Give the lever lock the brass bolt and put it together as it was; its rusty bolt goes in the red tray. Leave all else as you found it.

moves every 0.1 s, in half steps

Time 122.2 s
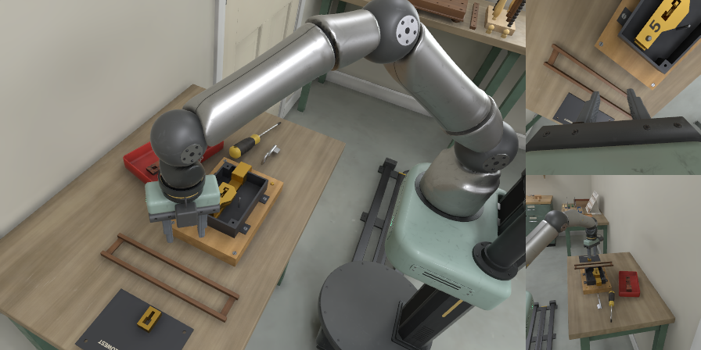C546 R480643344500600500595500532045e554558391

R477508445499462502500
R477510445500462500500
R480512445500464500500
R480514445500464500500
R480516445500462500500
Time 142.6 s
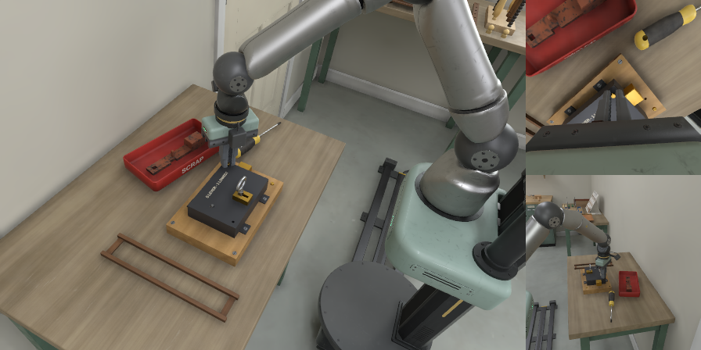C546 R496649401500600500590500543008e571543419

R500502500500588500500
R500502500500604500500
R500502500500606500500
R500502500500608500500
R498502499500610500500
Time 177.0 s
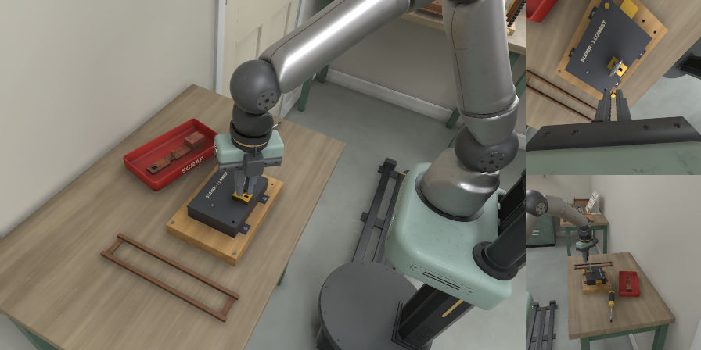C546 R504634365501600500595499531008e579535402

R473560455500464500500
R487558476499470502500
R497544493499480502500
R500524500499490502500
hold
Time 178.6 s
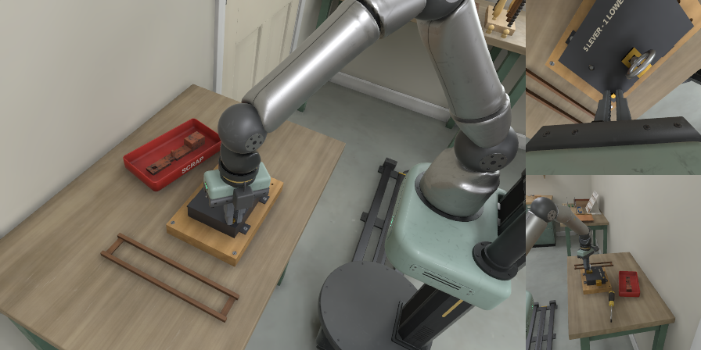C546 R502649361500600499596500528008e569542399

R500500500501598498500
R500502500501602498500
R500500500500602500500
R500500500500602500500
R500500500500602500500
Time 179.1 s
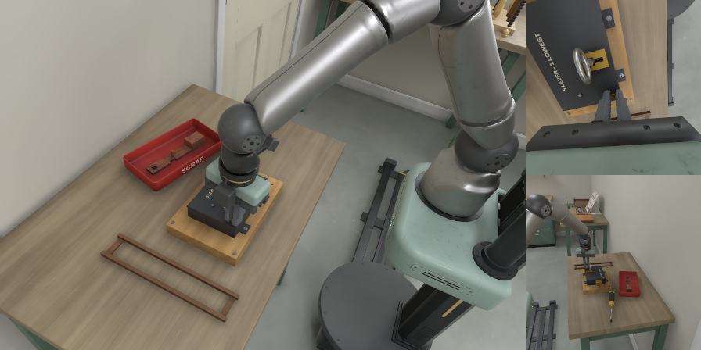C546 R502649361500600500577500437008e571540391

R500502500500602500500
R500500500501602498500
R499500502501602498500
R499500502502602501500
R499502502502602501500
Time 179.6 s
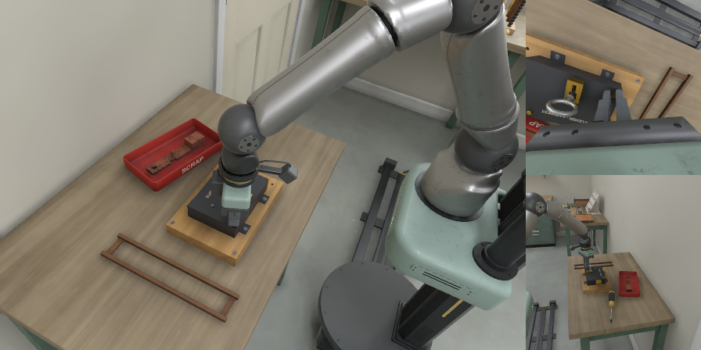C546 R502649361500600500490500400008e573539384

R499500502500600500500
R499500502500602500500
R499502502502602501500
R499502502502602501500
R499502502500602500500
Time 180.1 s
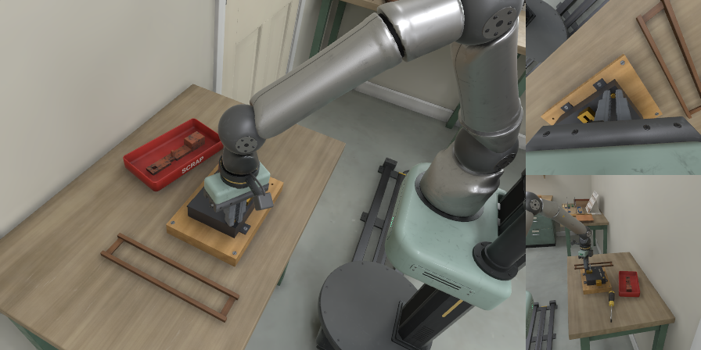C546 R502649361500600500412500453008e575540376

R499500502500602500500
R499502502501600498500
R501502503501602498500
R501502503502602501500
R501502503502602501500
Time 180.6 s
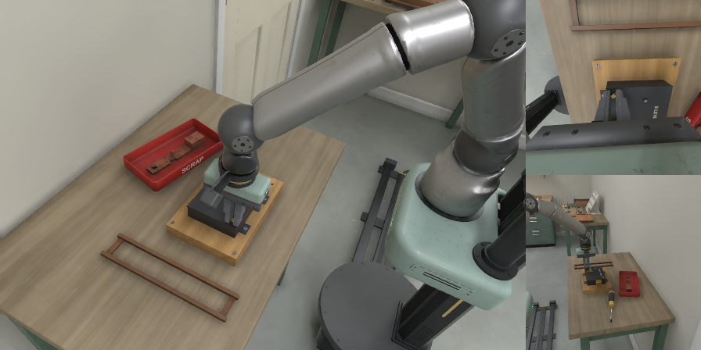C546 R502649361500600499411500546008e577541368

R501502503501602498500
R501500503501594498510
R501500503503558499506e505508475
R500502500502520501500
R501502498500502500500
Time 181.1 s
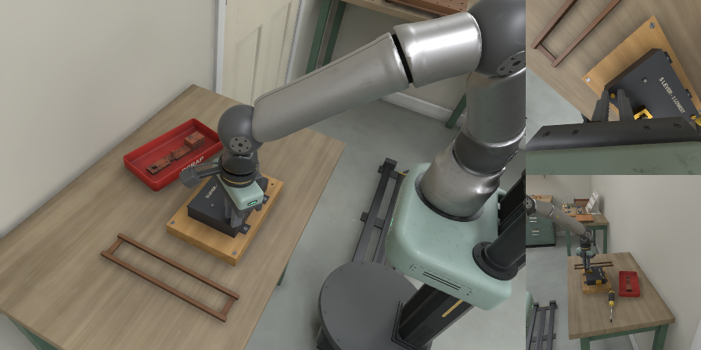C546 R502649361500600500449500586014e579543362

R500500500500492500500
R500500500500454500500
R500500500500412500500
R500500500500396500500
R501500498500394500500
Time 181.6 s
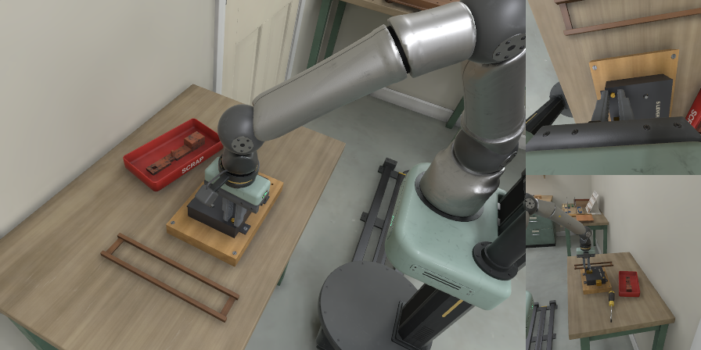C546 R502649361500600500407500538014e578541367

R500500500500392500500
R499498502500392500500
R500500500498392499500
R501500498498394499500
R500500500500394500500
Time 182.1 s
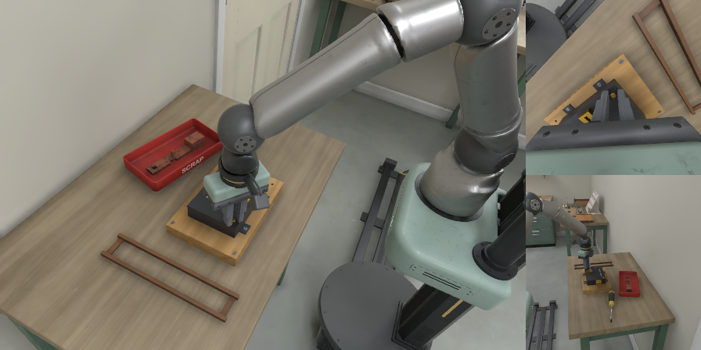C546 R502649361500600500420500440014e575540376

R500500500500392500500
R500500500500392500500
R500500500500392500500
R500500500500394500500
R500500500500394500500
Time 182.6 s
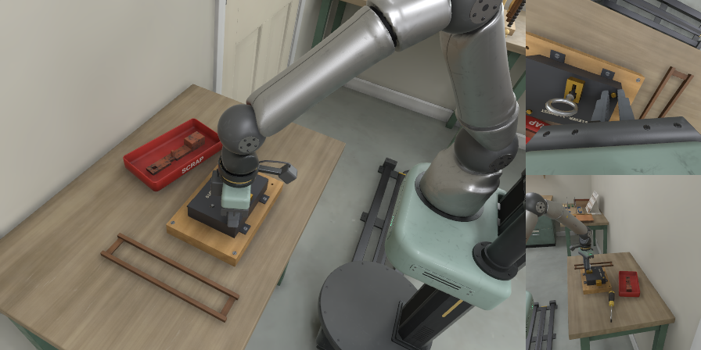C546 R502649361500600500510500401014e573539384

R500500500500394500500
R500500500500392500500
R500500500500392500500
R502500501500394500500
R500500500500394500500
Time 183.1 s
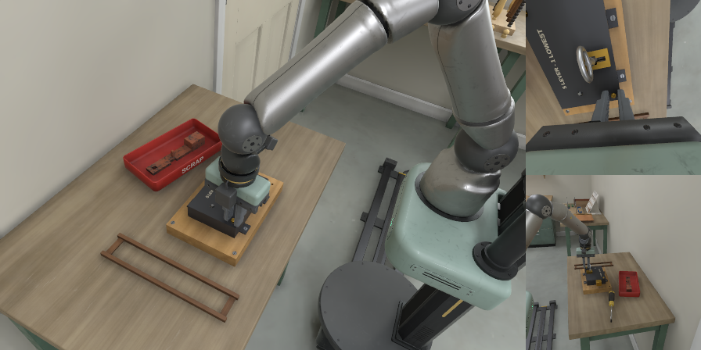C546 R502649361500600500590500457014e571540392

R500500500500392500500
R500500500500392500500
R500500500500394500500
R500500500500394500500e491508523
R500500500500392500500
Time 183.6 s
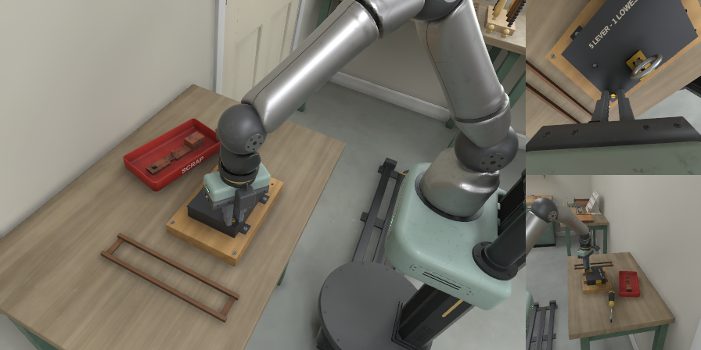C546 R502649361500600500583500556014e568542400

R500500500500394500500
R499502502500394500500
R500500500500392500500
R500500500500400500500
R500500500500438500500
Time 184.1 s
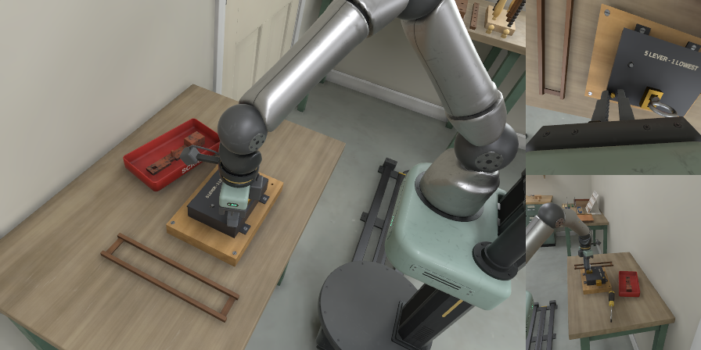C546 R502649361500600500502500600014e565546409

hold
hold
hold
R500500500500500500486
hold
hold
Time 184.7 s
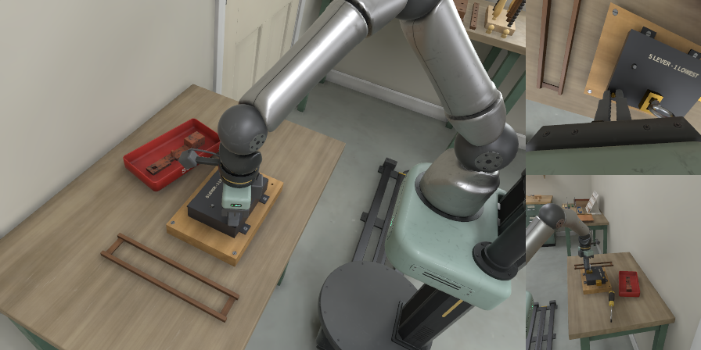C546 R502649361500600500498500600008e565547409

hold
R500500500500526500500
R500502500498568499500
R500502500500598500500
R500502500500606500500
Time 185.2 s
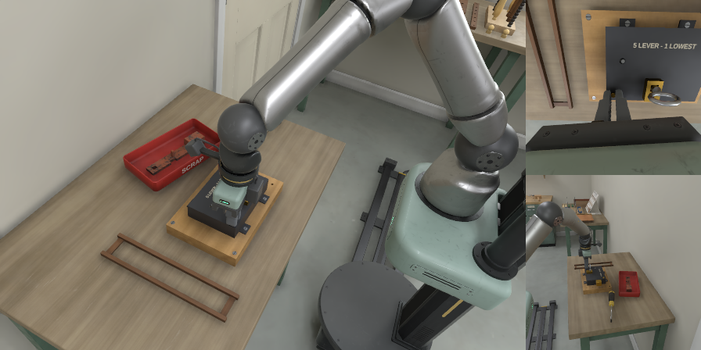C546 R502649361500600500542500591007e566545406

R500502500500606500500
R500502500501608498500
R500502500501606498500
R500502500500606500500
R500502500500608500500
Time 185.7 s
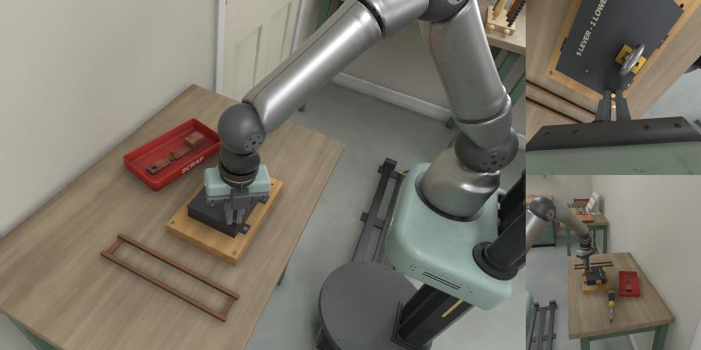C546 R502649361500600499599500511007e569541397

R500502500501608498500
R500502500501608498500
R500502500500608500500
R500502500500606500500
R500502500501606498500
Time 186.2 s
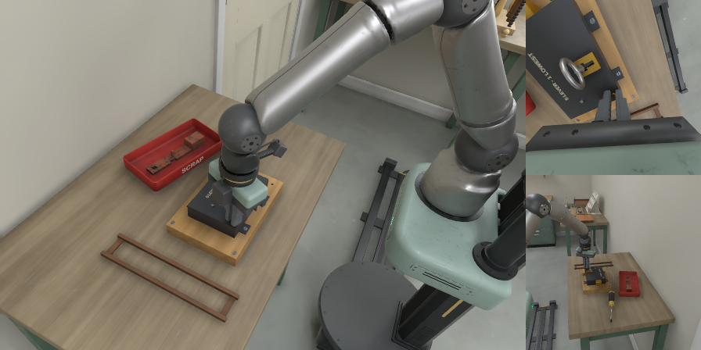C546 R502649361500600499561500420007e572540389

R500502500501608498500
R500502500500608500500
R500502500500606500500
R500502500501606498500
R500502500501608498500
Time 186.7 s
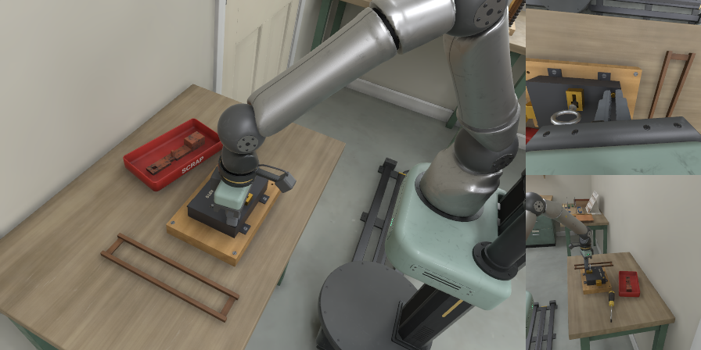C546 R502649361500600500463500407007e574539381

R500502500500608500500
R500502500502606501500
R500502500502606501500
R500502500500606500500
R500502500500606500500
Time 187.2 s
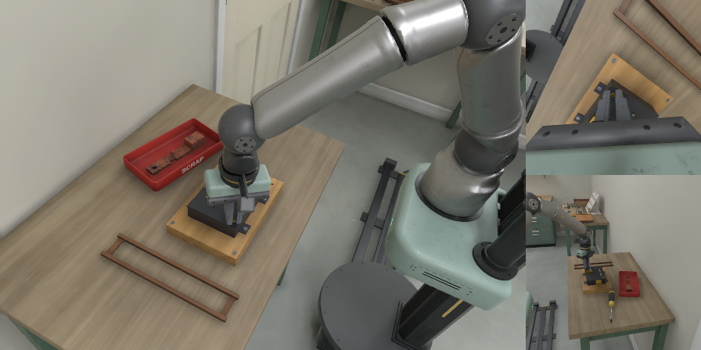C546 R502649361500600500401500483007e576540373

R500502500500608500500
R500502500500608500500
R500502500501606498500
R500502500501608498500
R500502500500584500510
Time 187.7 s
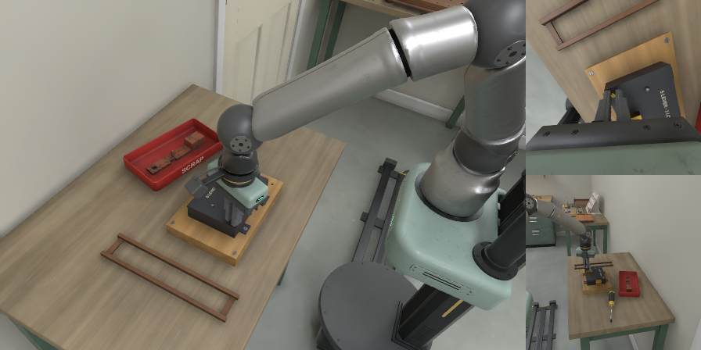C546 R502649361501600500435500576007e578542364

R500502500500538500507
hold
hold
R500500500500476500500
R500500500500432500500
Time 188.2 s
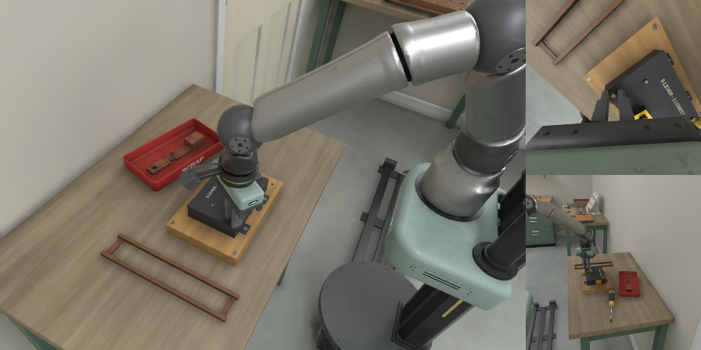C546 R502649361501600500447501585014e578542363

R500500500499402502500
R500500500499392502500
R500500500500392500500
R500500500500394500500
R500500500500394500500
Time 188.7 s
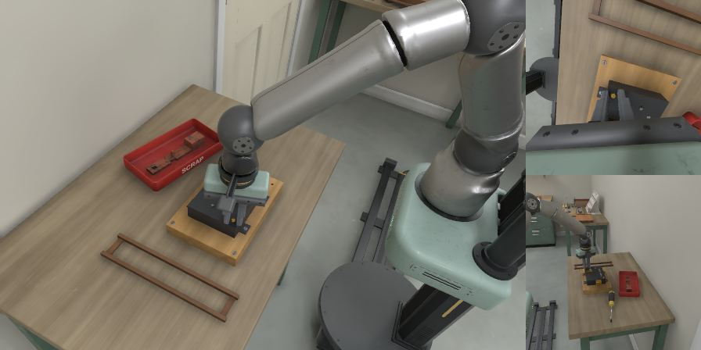C546 R502649361500600500400500498014e576540372

R500500500500392500500
R500500500500392500500
R502500501500394500500e494498523
R500500500500392500500
R500500500500392500500
